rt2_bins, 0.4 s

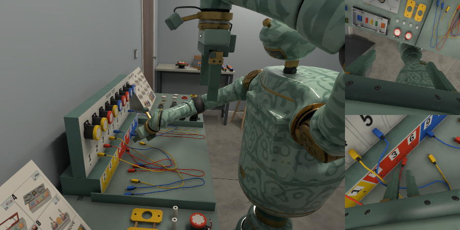R 582 -253 99, 55 -44 -71, -63 -78 0, 16. L 348 220 491, 0 0 -100, 0 -100 0, 110. Base. Camera 431 711 620, -1 -93 -38, -100 0 4

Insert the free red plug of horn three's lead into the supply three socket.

0 152 123 86 128 128 128 219 128 128 128 128 128 128 0 128 128 128
